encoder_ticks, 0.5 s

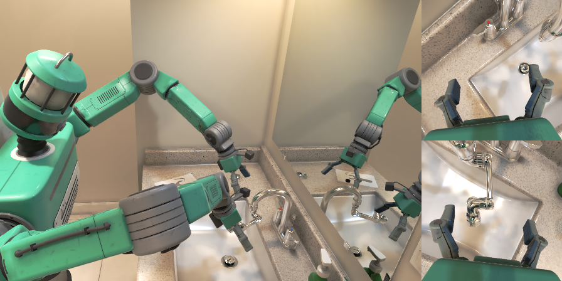R joints 120 15 55 96 91 49 66, 596 -66 941, 44 11 -89, 26 -97 1, 116. L joints 125 18 42 87 115 34 28, 664 131 975, 46 -24 -86, -46 -89 0, 116. Torso joints 261. Base. Camera 343 -784 1636, 18 87 -45, 98 -17 6
3410,2219,2669,3140,3085,2605,2796,116,3475,2249,2529,3032,3357,2437,2362,116,261,0,0,2048

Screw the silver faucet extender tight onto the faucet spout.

3388,2311,2648,3098,3071,2552,2659,116,3399,2249,2582,2889,3377,2456,2257,116,261,0,0,2048
